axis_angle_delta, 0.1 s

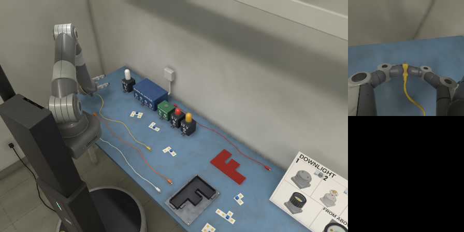R 539 457 80, 50 60 -63, 84 -51 18, 5, tips 0 -17 157, 30 126 155, 0 12 159, -30 127 155. Base. Camera -423 -861 1324, 59 38 -71, 54 -84 -1

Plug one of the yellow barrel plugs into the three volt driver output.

position: 0.5 -3.3 0.0; rotation: -0.17 -0.14 -0.97 8.7; gripper: 0.0; thumb: 0.0 1.3 -0.7; index: 0.0 0.1 0.0; middle: 0.0 -2.0 -1.3; ring: 0.0 0.3 -0.3
base: 0.0 0.0 0.0
